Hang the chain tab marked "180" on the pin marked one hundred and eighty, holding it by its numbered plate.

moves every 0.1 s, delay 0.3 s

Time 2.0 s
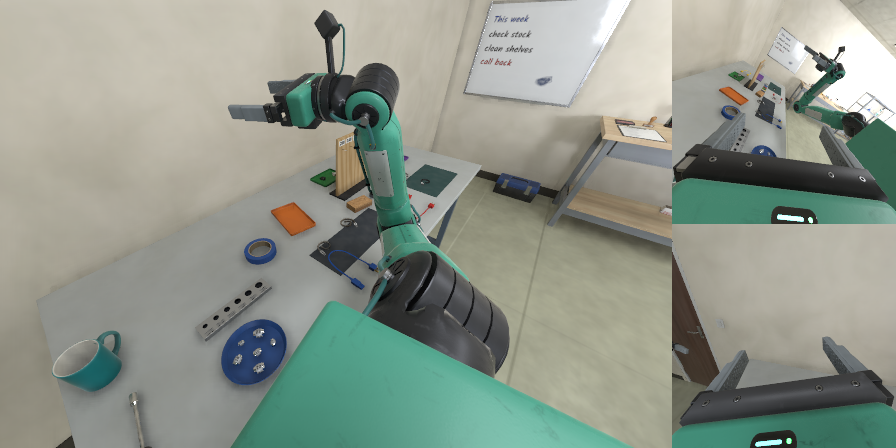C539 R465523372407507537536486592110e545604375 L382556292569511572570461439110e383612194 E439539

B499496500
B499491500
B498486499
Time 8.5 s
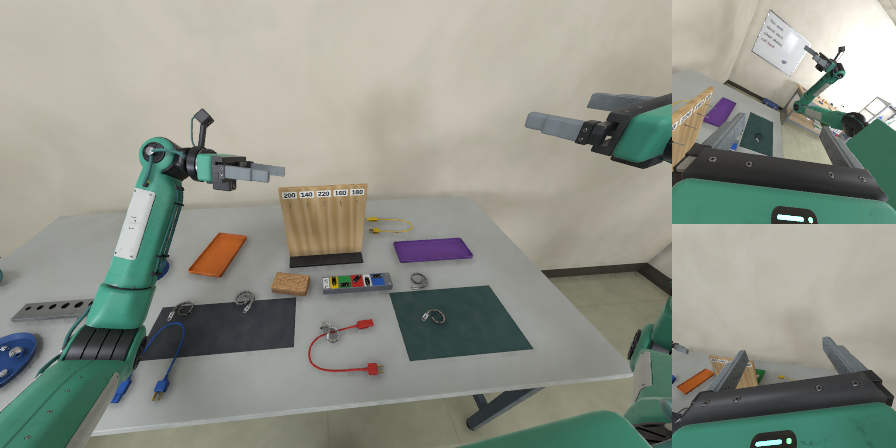C540 R601523337481507598597486519110e647604271 L488556364598510481486461409110e407612310 E497539

hold
hold
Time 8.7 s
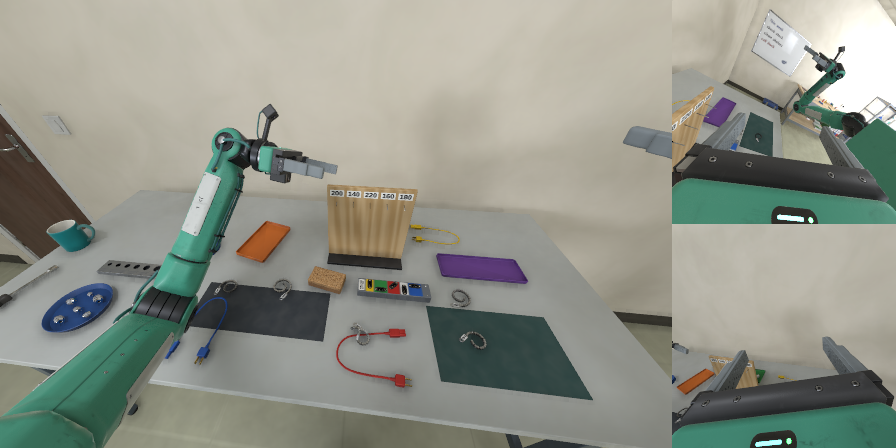C540 R613523324494507600599486507110e651604253 L505556365595510469475461411110e418612322 E504539

hold
hold
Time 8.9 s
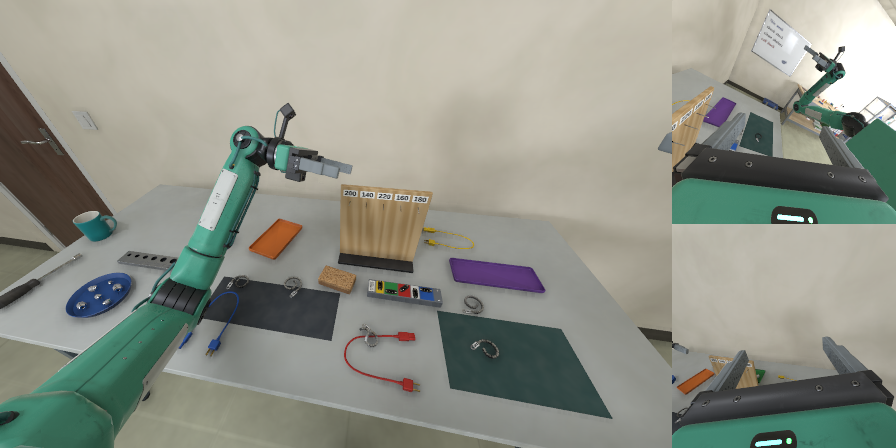C540 R615523321496507600599486505110e651604250 L508556364594510467473461412110e419612323 E505539

hold
L492506499500497502460
L485513499500494504460
L476521499500491506460
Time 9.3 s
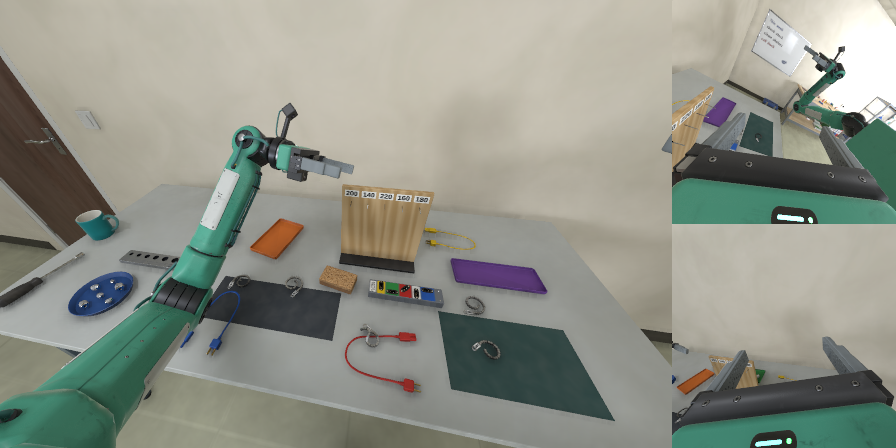C540 R615523321496507600599486505110e651604250 L508556364594510467473461412110e420612323 E505539

L471526499500488507460
L467531499499486509468
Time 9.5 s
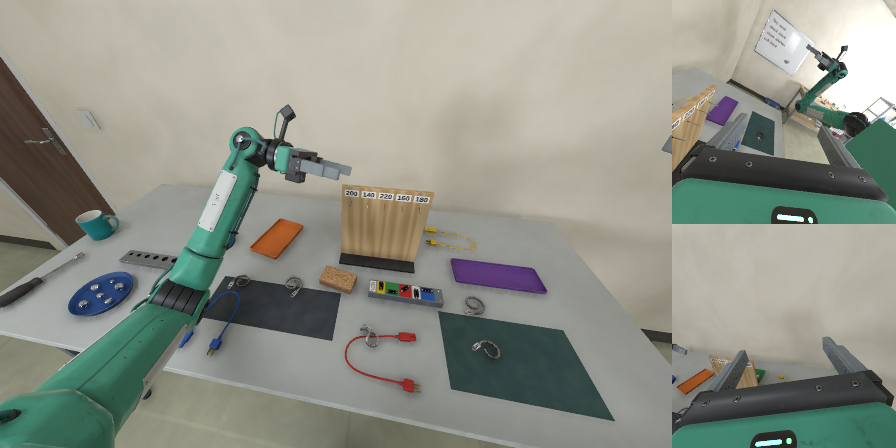C540 R615523321496507600599486505110e651604250 L505559365595513471478461411082e415614321 E505539

L465534499499486510500
L464534499499486510500
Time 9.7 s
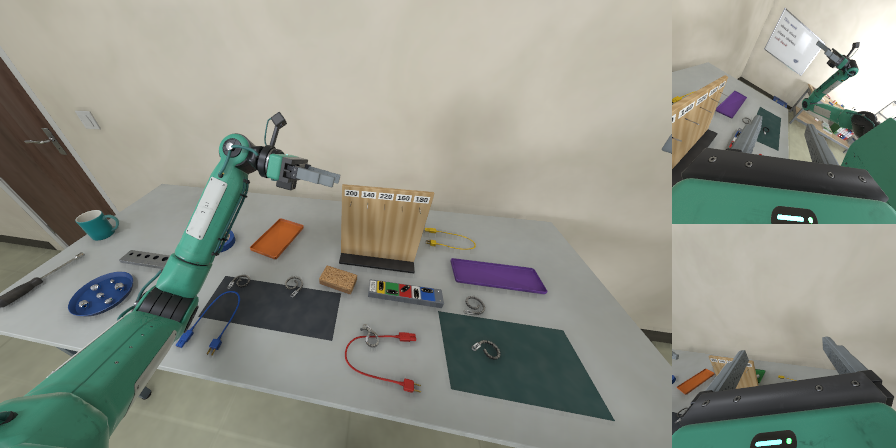C540 R615523321496507600599486505110e651603250 L499564365596518480489460409043e408616317 E505539

L464535499499485510500e464508469
L464535500500485510500
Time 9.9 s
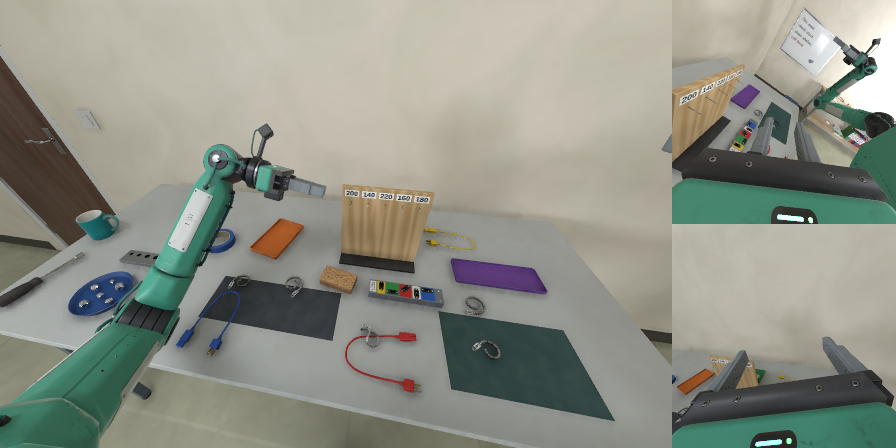C540 R615523321496507600599486505110e651604250 L492572365596525490501459409032e399618311 E505539

L463535500500485510500
L462534499499485510500
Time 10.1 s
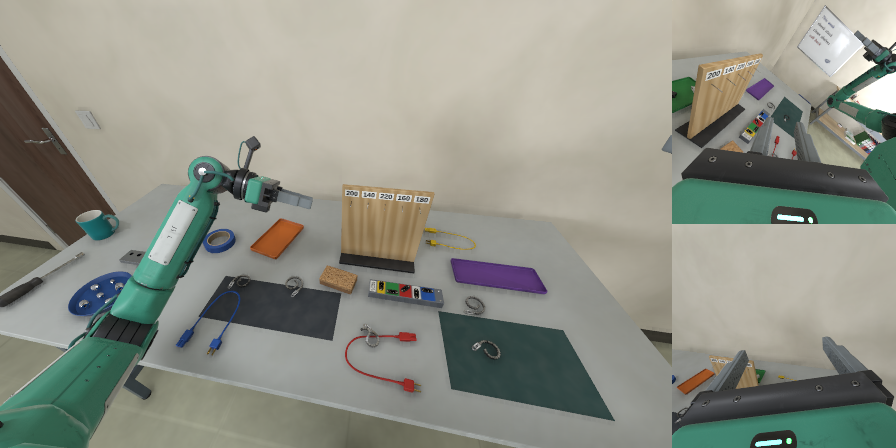C540 R615523321496507600599486505110e651604250 L484579365595532501515458410032e391620305 E505539

L462534499499485510500
L463534499499485510500
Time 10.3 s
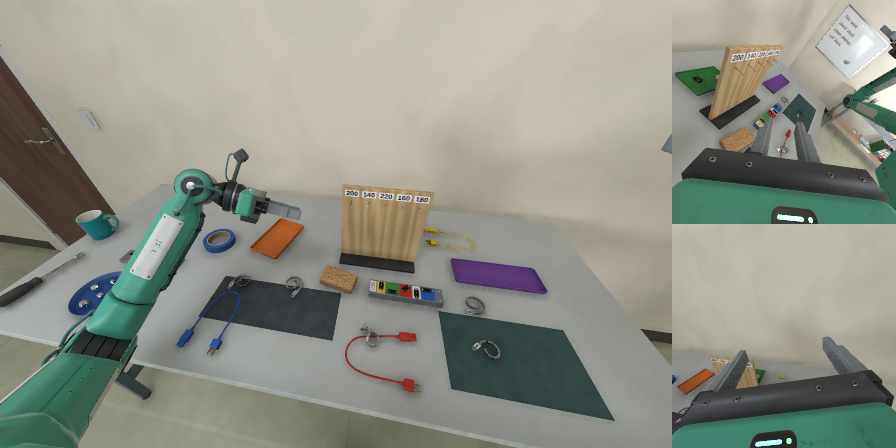C540 R615523321496507600599486505110e651604250 L477587365591539511528460413032e383621297 E505539

L463535499499485510500
L462534499499485510500e477496467
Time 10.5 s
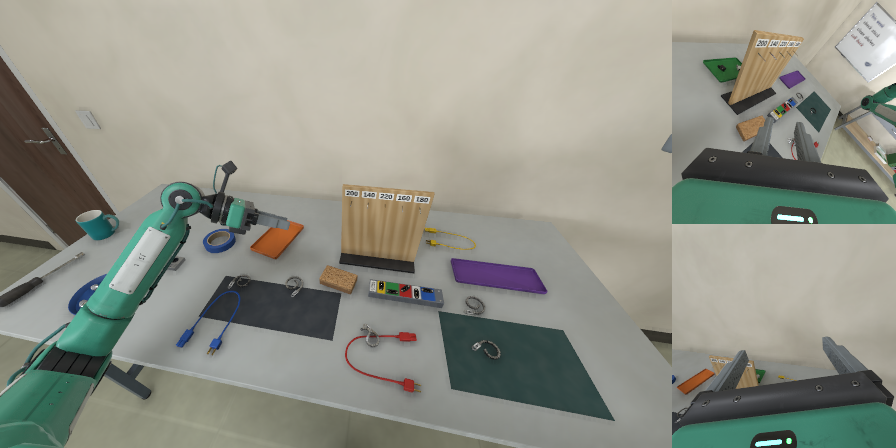C540 R615523321496507600599486505110e651604250 L469595365586546521540462417032e376620290 E505539

L462534498500485510500e480495467
L462534498500485510500e481493469
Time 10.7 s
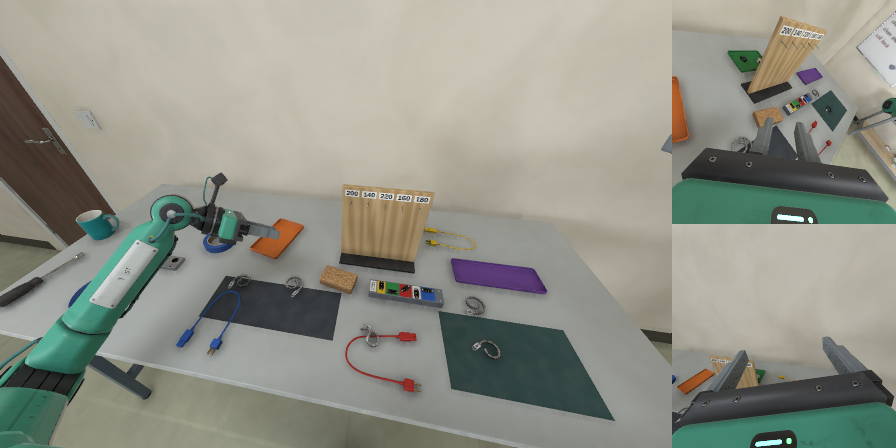C540 R615523321496507600599486505110e651604250 L461602366580552530552465422032e370619282 E505539

L462534498499485510500e483492471
L461535498499485511500
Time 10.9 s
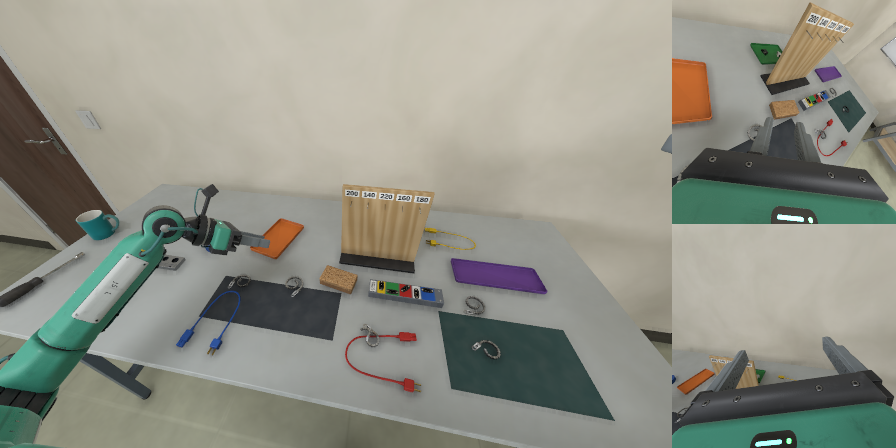C540 R615523321496507600599486505110e651604250 L452610366572558539563469429032e365618275 E505539

L462534499499485511500
L463536499499485510500
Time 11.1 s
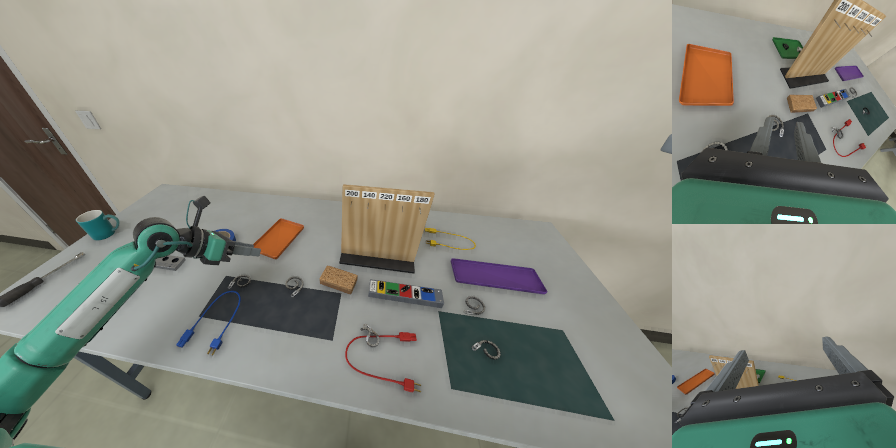C540 R615523322496507600599486505110e651604250 L444618365563563546573473437032e361616268 E505539

L466536500500485510500
L466538501500484511500
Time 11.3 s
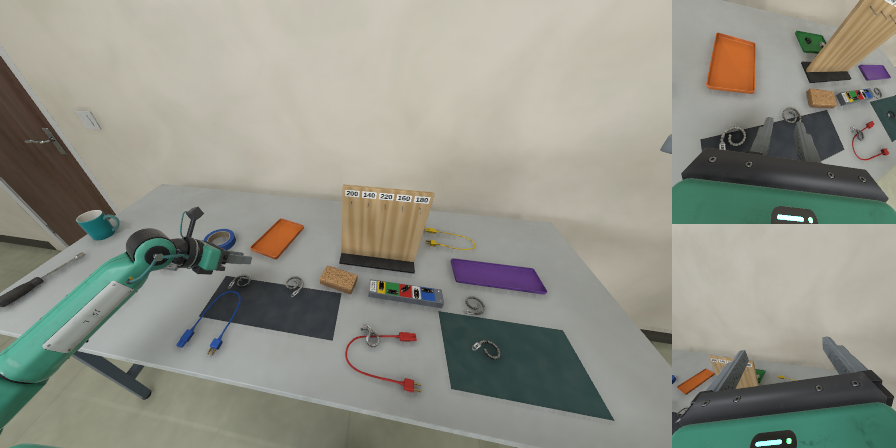C540 R615523322496507600599486505110e651604250 L436625366552568552581479446032e358615262 E505539

L468537501499485510500
L476536503499487508500
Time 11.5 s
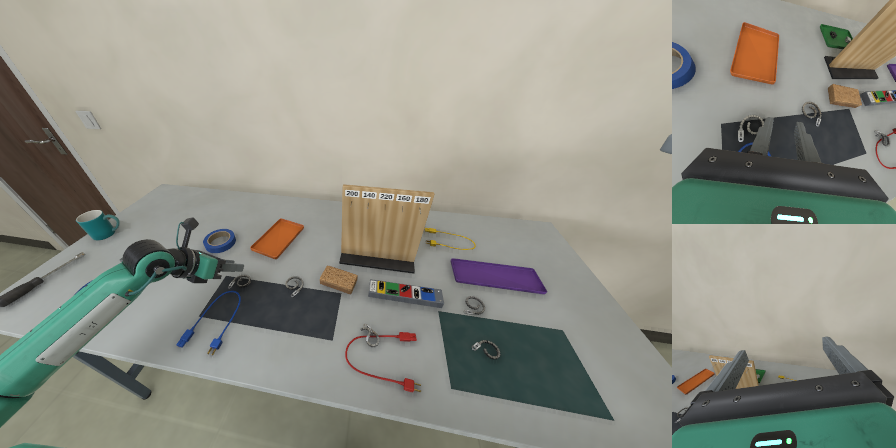C540 R615523322496507600599486505110e651604250 L429633366541571557588485455032e357614258 E505539

L486533506500489507500
L495527507500492506500
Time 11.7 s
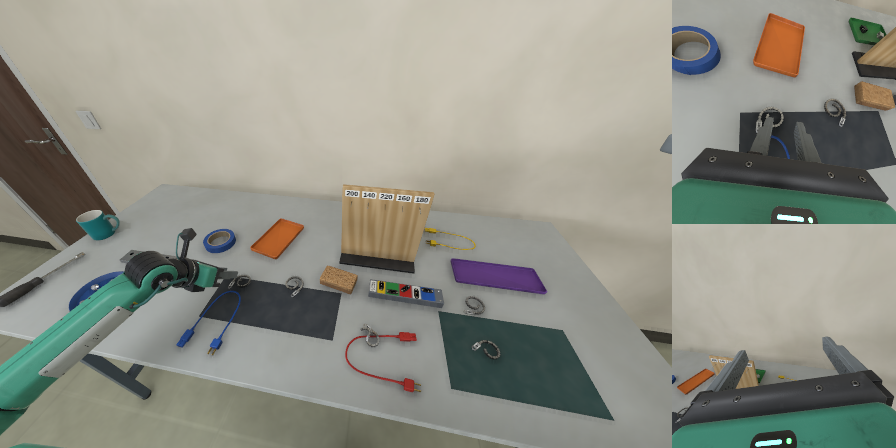C540 R615523322496507600599486505110e651604250 L422642366529574560593492465032e357616255 E505539

L499519506500495504500
L500510503500497502500
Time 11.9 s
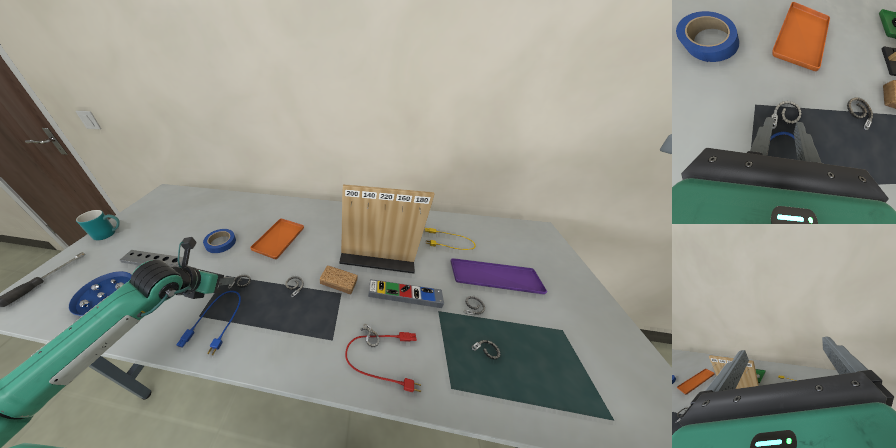C540 R615523322496507600599486505110e651604250 L418649368520576562596496473032e360620254 E505539

L500505501
hold
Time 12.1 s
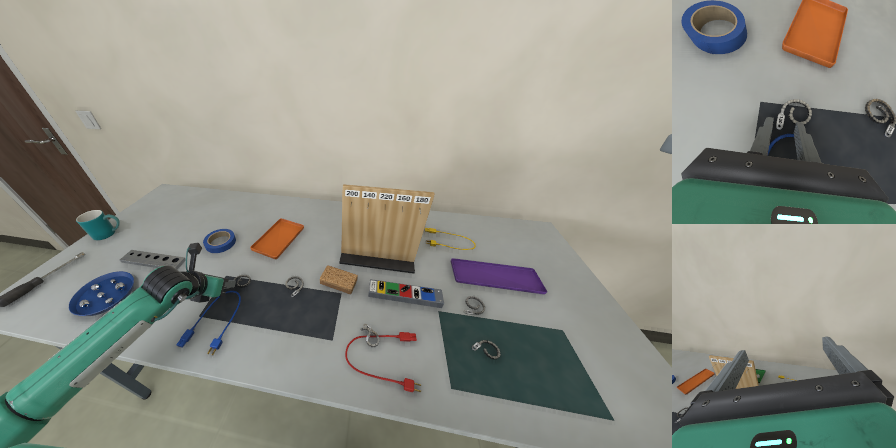C540 R615523322496507600599486505110e651604250 L418654369515576563597499477032e363623255 E505539

hold
hold
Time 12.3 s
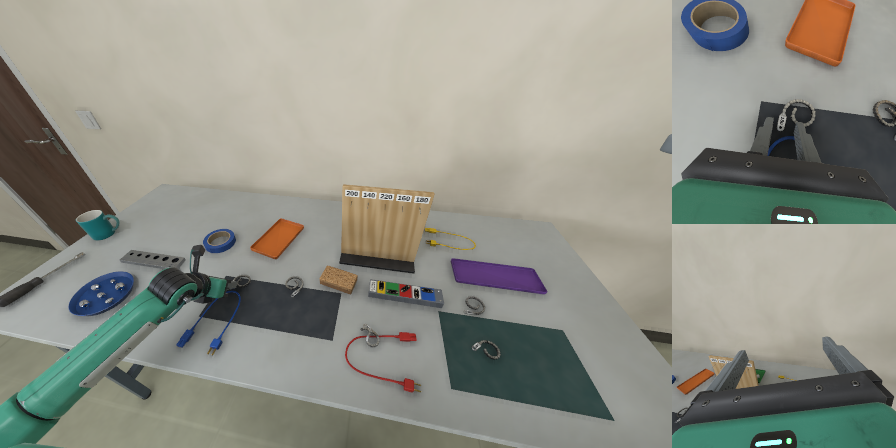C540 R615523322496507600599486505110e651604250 L418655370514576563598500478032e364624255 E505539

hold
hold
L500499498
L500498498
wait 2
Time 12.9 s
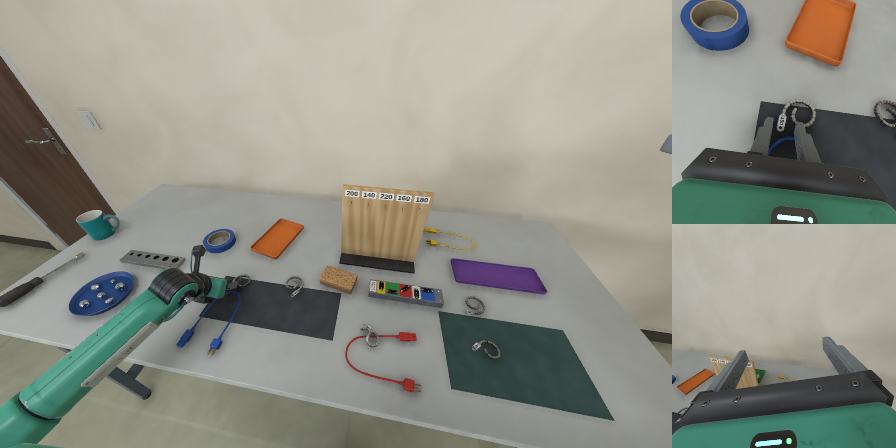C540 R615523322496507600599486505110e651604250 L418655370514576563598500478032e364624255 E505539

hold
L500500500500501500488
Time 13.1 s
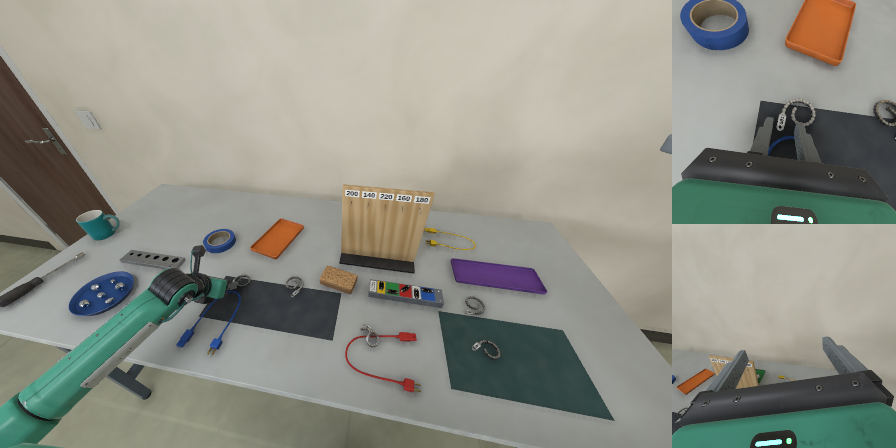C540 R615523322496507600599486505110e651604250 L418655370514576563598500478032e364624255 E505539

L500501502500502500500
L499501504499503500500
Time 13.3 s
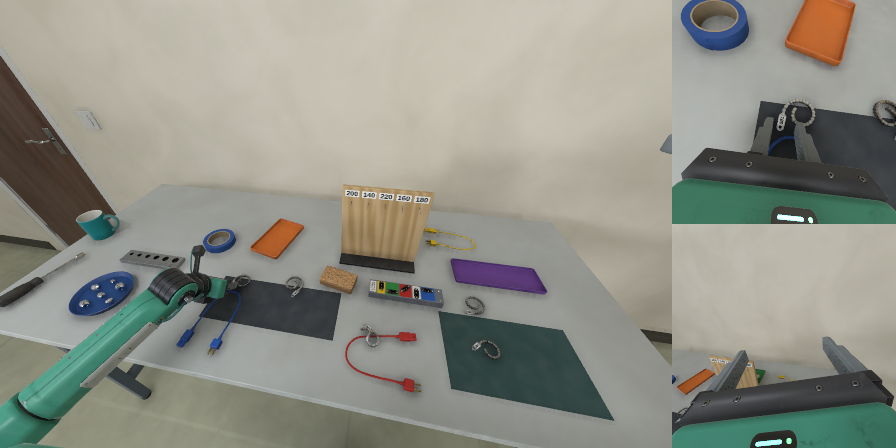C540 R615523322496507600599486505110e651604250 L418655370514576563598500478032e364624255 E505539

L499501505499503500500
L499501504500503500500
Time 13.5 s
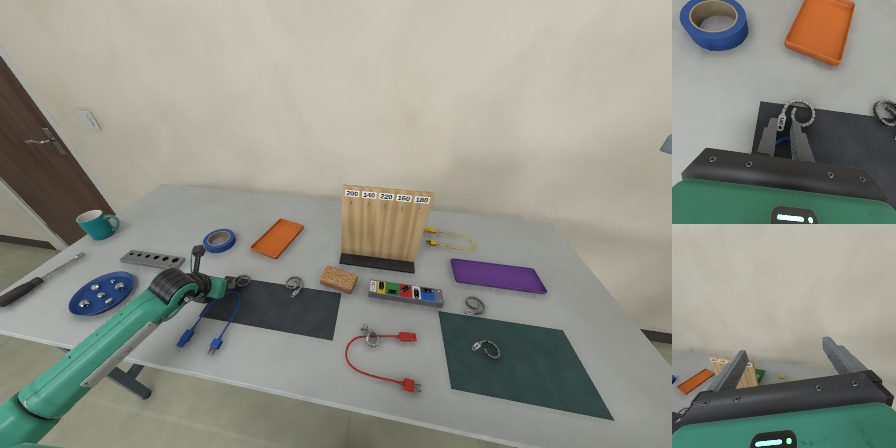C540 R615523322496507600599486505110e651604250 L418655370515576563597500477020e364624255 E505539

L500502503500503500500
L500503502500502500500
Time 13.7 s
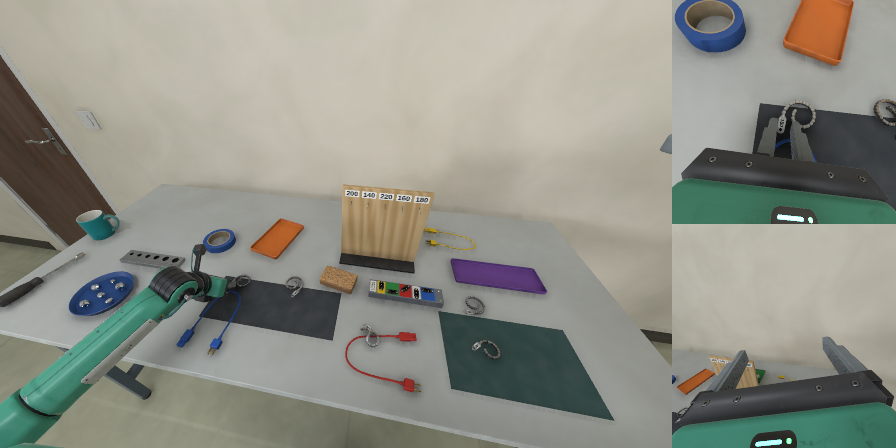C540 R615523322496507600599486505110e651604250 L418655372516577562597500475020e363624257 E505539

L500504501
L500504500
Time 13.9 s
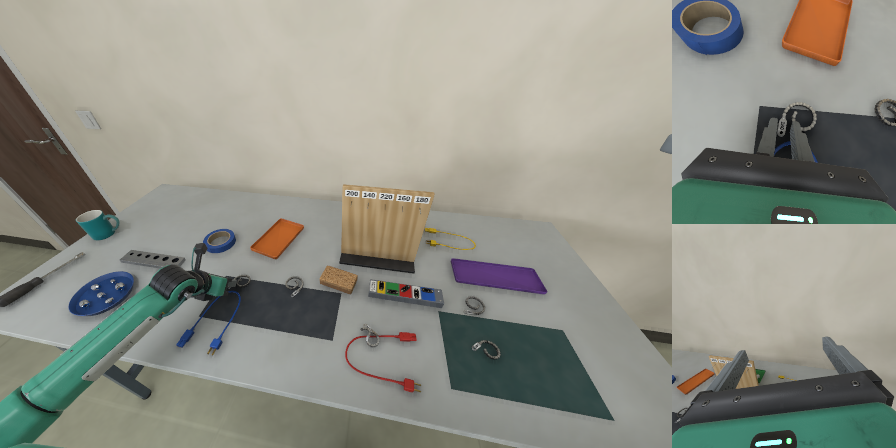C540 R615523322496507600599486505110e651604250 L418656372518577561596500472020e363623257 E505539

L500504499
L500505498
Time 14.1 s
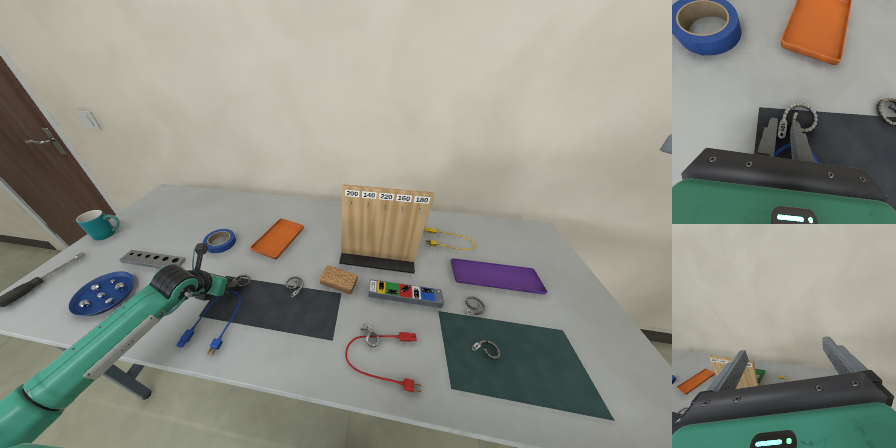C540 R615523322496507600599486505110e651604250 L418657373518577561596500472020e364624257 E505539

L500506498
L500499499
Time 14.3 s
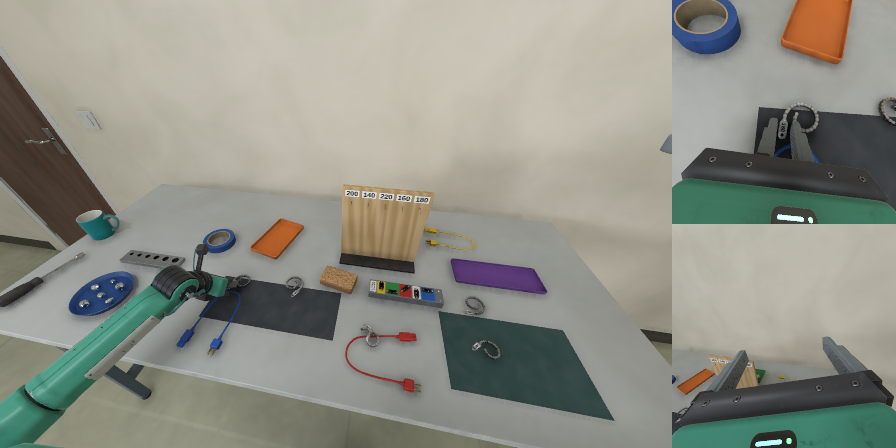C540 R615523322496507600599486505110e651604250 L418658373518577561596500472020e364624257 E505539

hold
hold
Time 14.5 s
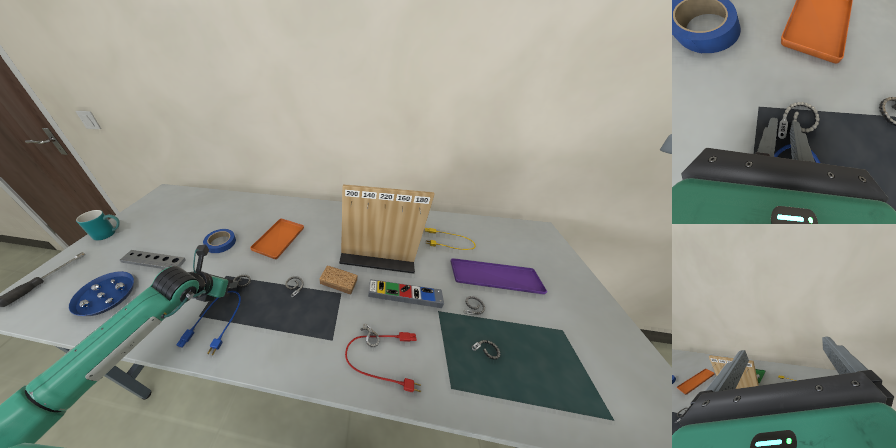C539 R615523322496507600599486505110e651604250 L418658373518576562596500472020e364624257 E505539

hold
hold
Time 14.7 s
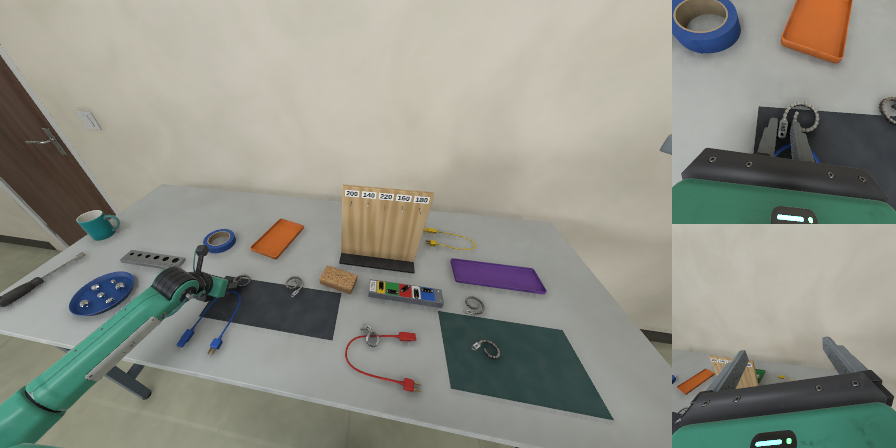C540 R615523322496507600599486505110e651604250 L418658373518577561596500472020e364624257 E505539

hold
L500499499500501500480
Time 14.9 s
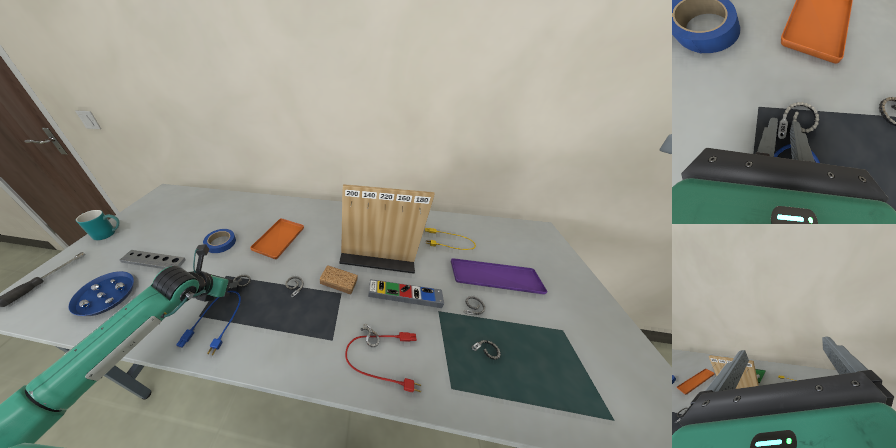C540 R615523322496507600599486505110e651604250 L418658373518577561596500472020e364624257 E505539

hold
hold
hold
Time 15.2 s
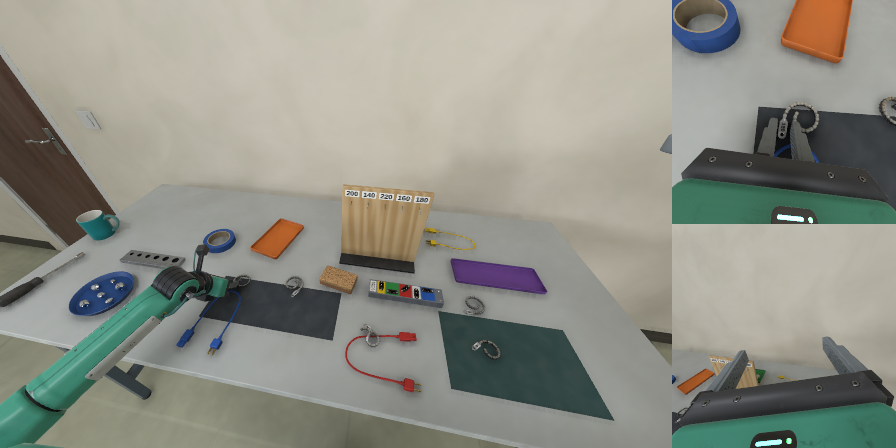C540 R615523322496507600599486505110e651604250 L418658373518577561596500472020e364624257 E505539

L499499499
hold
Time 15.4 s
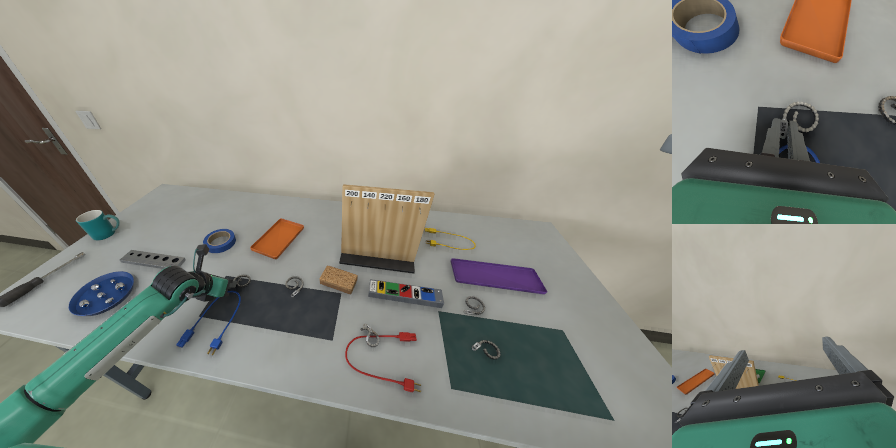C540 R615523322496507600599486505110e651604250 L418658373519577561596500471011e364624257 E505539

hold
L500489499500500501500
L501478499501502502500
L505469499502505506500
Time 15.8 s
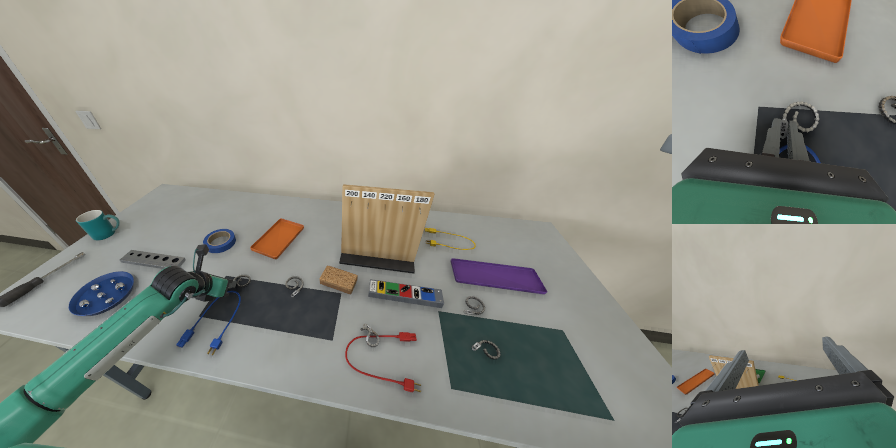C540 R615523322496507600599486505110e651604250 L418658373519577561596500471011e363624257 E505539

L510464499502508509500
L515462499502511511500
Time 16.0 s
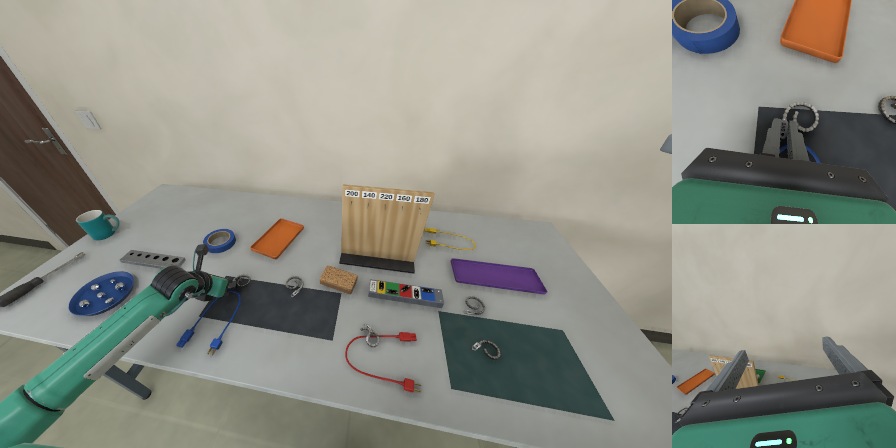C540 R615523322496507600599486505110e651604250 L418655373518577561596501471011e362622258 E505539

L517462500503513512500
L518463499503513513500
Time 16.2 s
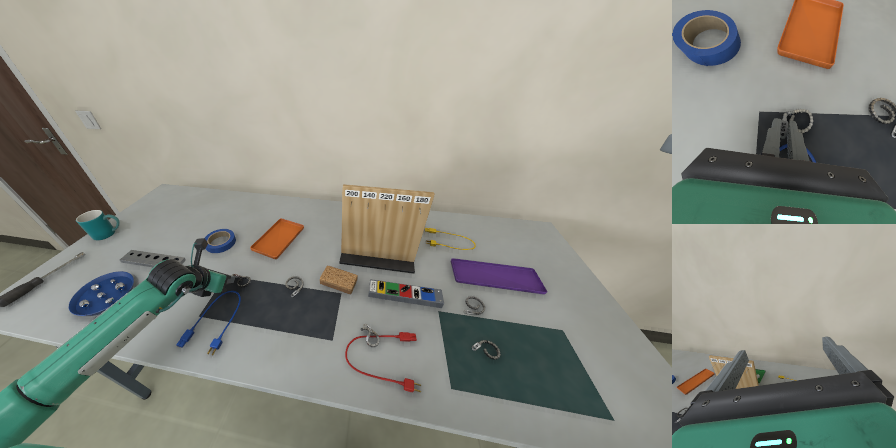C540 R615523322496507600599486505110e651604250 L420648373517577562594506466011e361619261 E505539

L518463499503512513500
L518465499503512513500
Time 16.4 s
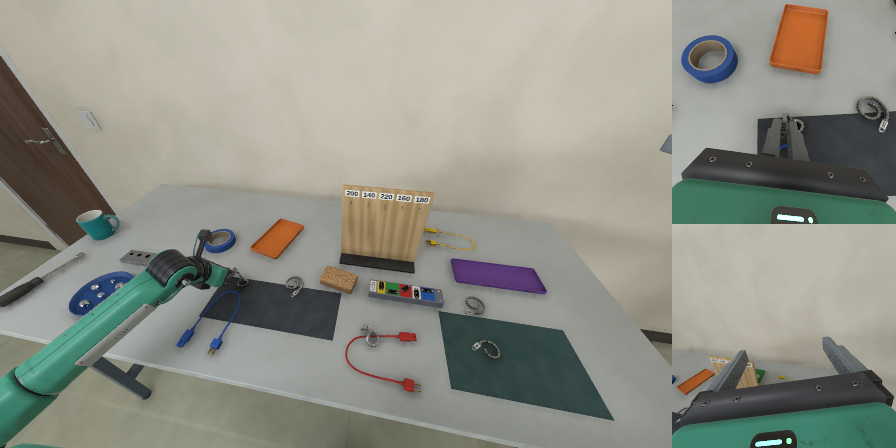C540 R615523322496507600599486505110e651604250 L423640373516577561590515458011e360616266 E505539

L519465499503513513500
L520466499503513513500
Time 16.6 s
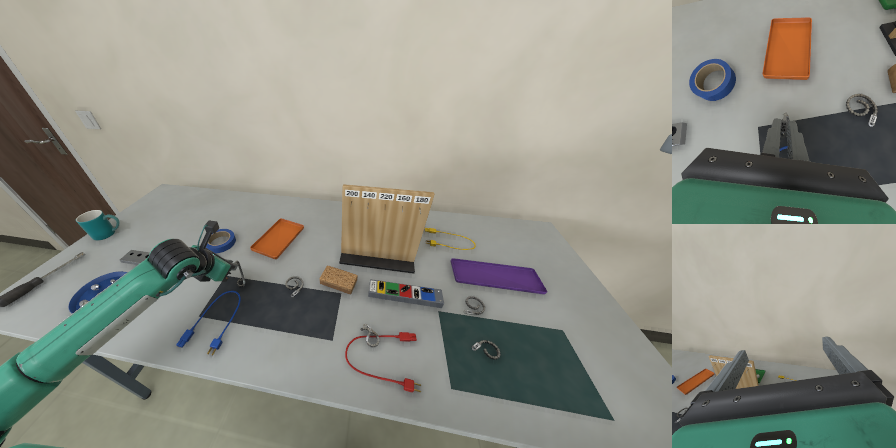C540 R615523322496507600599486505110e651604250 L427632372513577562583525451011e361614272 E505539

L520469499503513513500
L522472499503513513500
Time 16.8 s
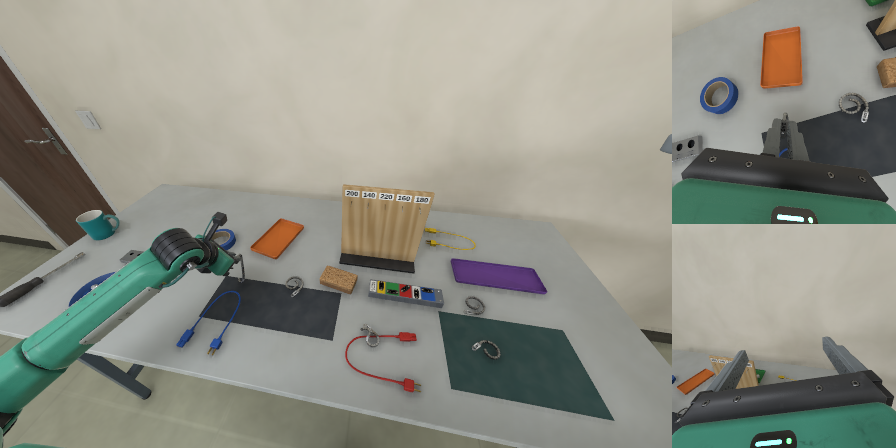C540 R615523322496507600599486505110e651604250 L431625372511577563576534444011e362612277 E505539

L523474499503512512500
L525478499503512512500
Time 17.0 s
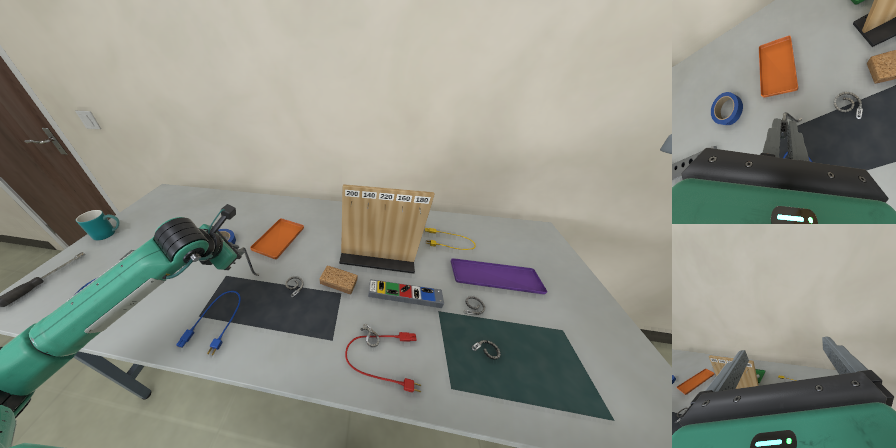C540 R615523322496507600599486505110e651604250 L435618372510577563566543438011e364610283 E505539

L527482498503513513500
L529485498504513513500
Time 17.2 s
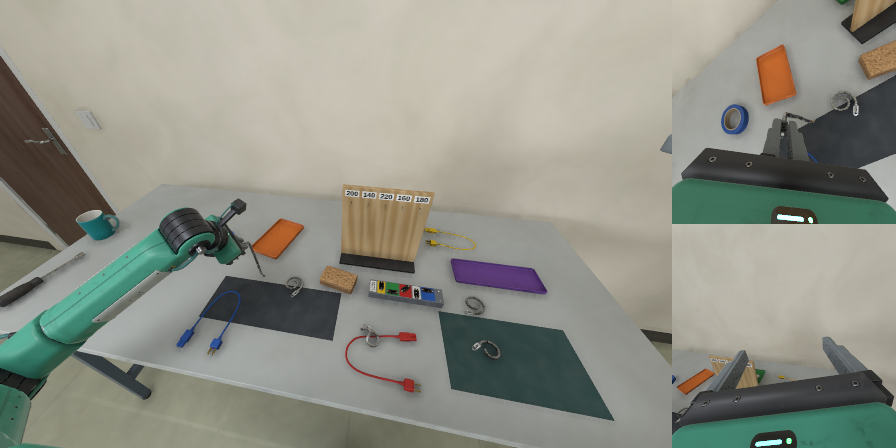C540 R615523321496507600599486505110e651604250 L440612372508576564555550433011e367609290 E505539

L530488499504512513500
L533492498503513513500
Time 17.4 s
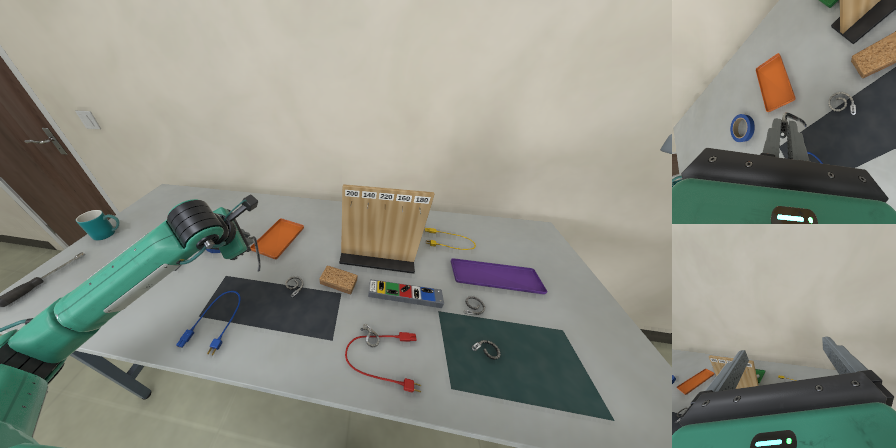C540 R615523321496507600599486505110e651604250 L446608372507575565544556430011e371608296 E505539

L535494498503513513500
L535496498503512512500e522488527
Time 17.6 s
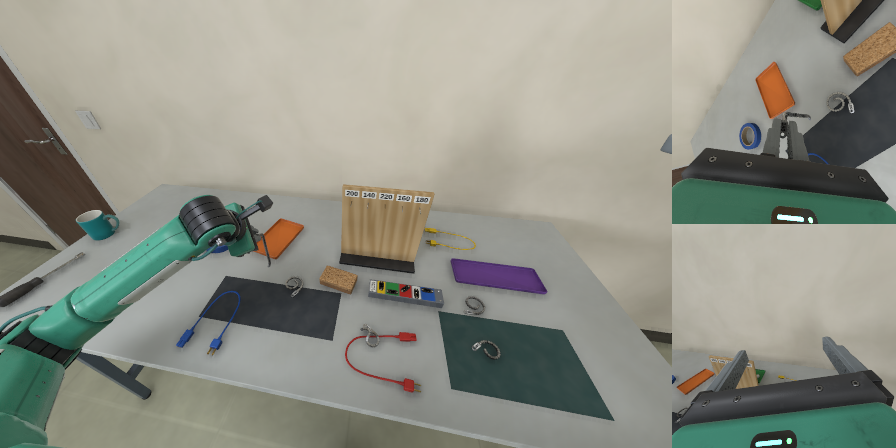C540 R615523321496507600599486505110e651604250 L452605372506574567531562428011e375607301 E505539

L536498498503512512500e517477528
L536498498503513513500e518474528
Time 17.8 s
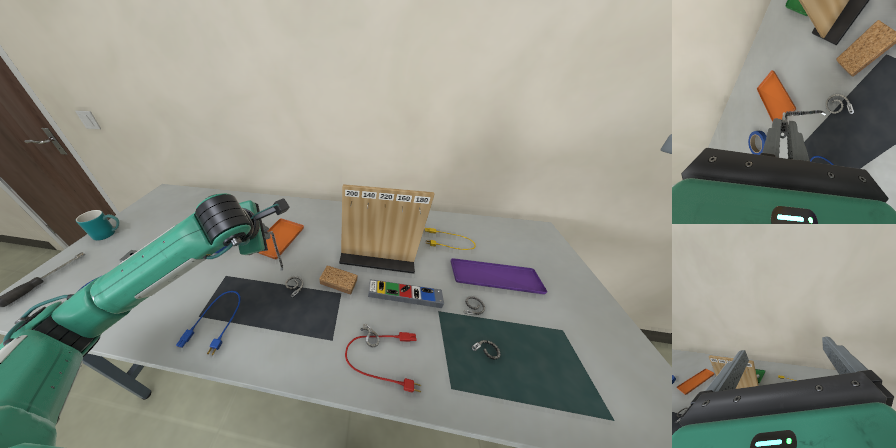C540 R615523321496507600599486505110e651604250 L459604371505573568517566427011e380606307 E505539

L536498498503513513500e521475527
L536498498503513512500e522472526
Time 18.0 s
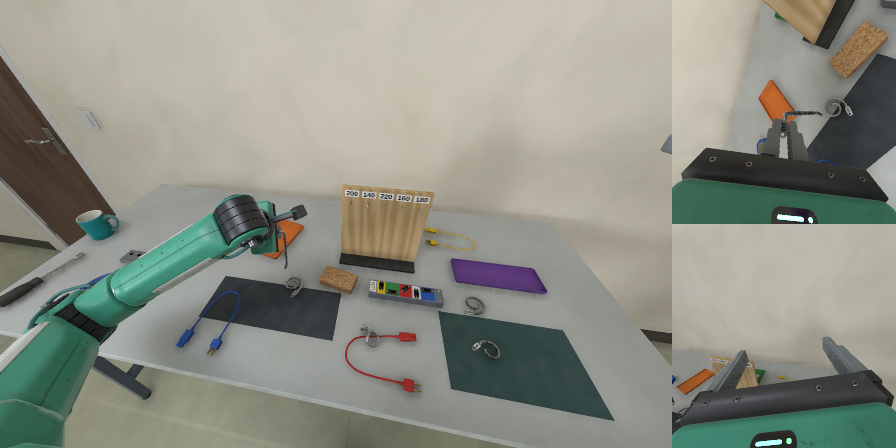C540 R615523321496507600599486505110e651604250 L467603371504572569505569428011e384601313 E505539

L536498498503513512500e522469525
L536498497503513513500e527470524
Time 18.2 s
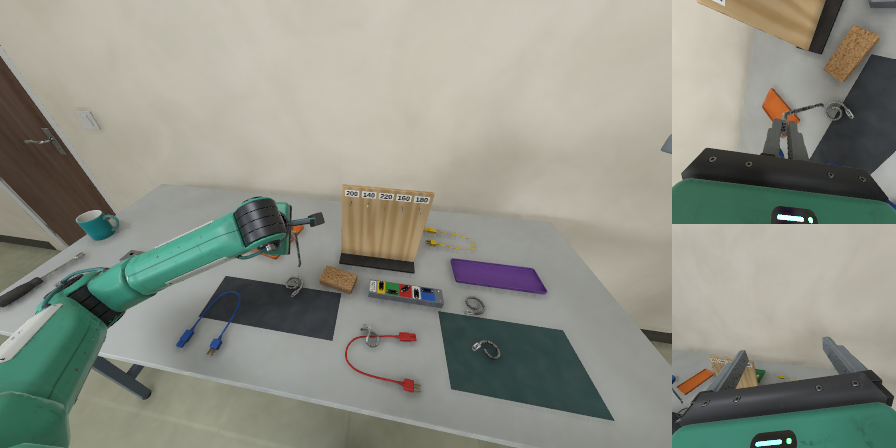C540 R615523321496507600599486505110e651604250 L475603371503571571490571430011e389596319 E505539

L536498497503513513500e528471522
L536498498503513513500e532475520
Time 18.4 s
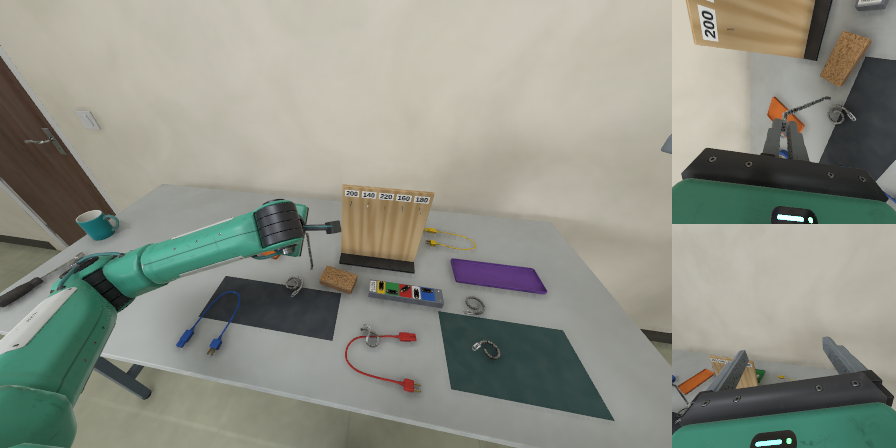C540 R615523321496507600599486505110e651604250 L483603371503569572477571433011e394589325 E505539

L536498498503512513500e533476518
L536498498503512512500e533472516
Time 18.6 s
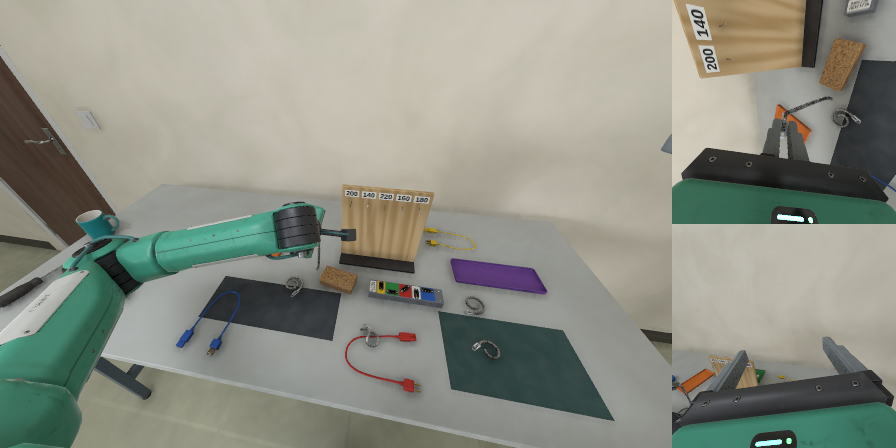C540 R615523321496507600599486505110e651604250 L491603370503568574464569438011e400583330 E505539

L536498498503513512500
L535498497503513513500
